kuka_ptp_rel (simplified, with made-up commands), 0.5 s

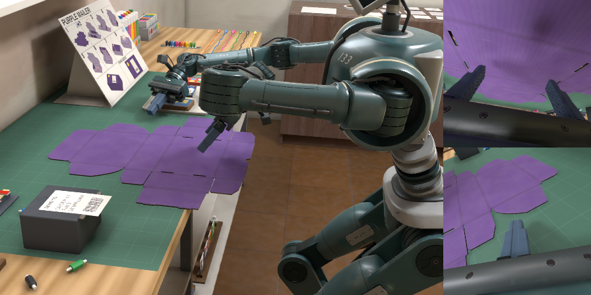R joints 69 44 -74 58 -40 57 -80, 636 -213 33, 33 83 -44, 93 -37 0, 0. L joints 96 15 -101 118 -124 88 -75, 434 1 52, 59 0 -81, 1 100 1, 98. Torso joints 292. Base. Camera 205 1296 615, 13 -90 -41, -99 -16 3

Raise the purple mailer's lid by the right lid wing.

SET_base({forward -29.2, left 0.0, turn_left -0.03})
